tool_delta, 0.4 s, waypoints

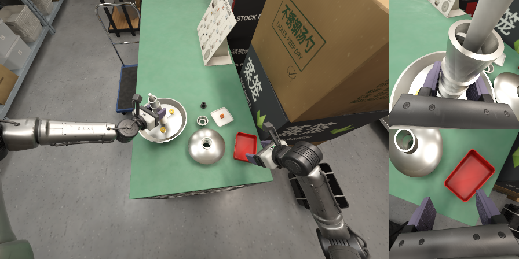R 246 554 167, -28 88 38, 80 0 60, 74. L -160 550 359, 51 36 78, 83 0 -55, 45. Base. Camera 714, 0 90 43, 100 0 0

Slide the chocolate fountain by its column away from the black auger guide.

R502501501499500501500 L501517456512504495492 B500500500
